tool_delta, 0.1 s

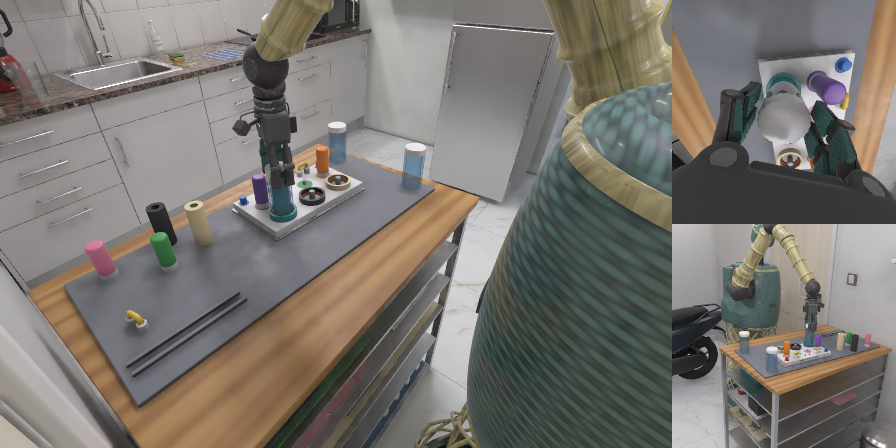R -140 394 729, -2 100 0, -40 -1 91, 66. Base. Camera 546, -1 60 80, 100 2 0

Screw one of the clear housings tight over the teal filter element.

R499500500501499466500 B500500500
